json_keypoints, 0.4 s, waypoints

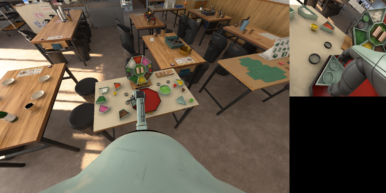R 670 99 852, 0 0 -100, 96 28 0, 80, tips 19 10 149, 30 114 150, 8 104 150, -14 52 68. Base. Head 1 53. Camera 104 1 1679, 60 1 -80, 1 -100 0
{"arm": {"points": [670.5, 99.2, 971.9, 622.3, 85.3, 852.0, 718.3, 113.0, 851.9], "thumb": [19.4, 9.9, 148.9], "index": [30.3, 113.6, 150.1], "middle": [7.8, 104.1, 149.6], "ring": [-14.2, 51.7, 67.6]}, "base": [0.0, 0.0, 0.000], "head": [0.015, 0.931]}

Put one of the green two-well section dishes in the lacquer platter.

{"arm": {"points": [669.6, 100.1, 954.4, 629.2, 87.5, 834.4, 710.5, 112.4, 834.5], "thumb": [19.5, 20.4, 148.8], "index": [30.1, 108.6, 150.6], "middle": [7.8, 97.9, 148.9]}}
